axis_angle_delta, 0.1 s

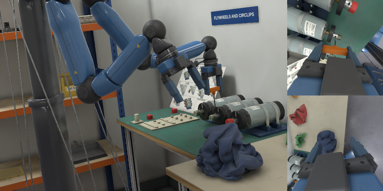R 506 -306 330, 43 -9 -90, -65 -72 -24, 94. L 572 338 207, 2 0 -100, -69 -72 -1, 75. Camera 595 -1547 562, -19 97 -18, 98 17 -11

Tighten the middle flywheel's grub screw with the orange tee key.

right position: 0.0 0.0 0.0
left position: -0.1 0.0 0.0; rotation: -0.02 0.02 1.00 28.0; gripper: 6.5
